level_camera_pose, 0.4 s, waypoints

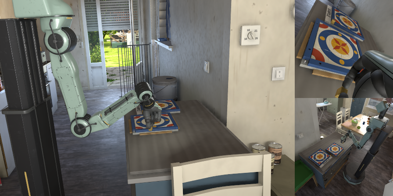R -5 536 1302, 1 100 -1, 34 1 94, 3, tips 22 40 129, 24 70 131, 8 54 76, -14 51 68. Base. Camera 617, -1 27 96, 100 5 0
R499634575501600499534501594003t500500500i500500500m500500500r500500500 B500500500

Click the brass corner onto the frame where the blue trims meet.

R479637592500600500496500600000t504524486i505478486
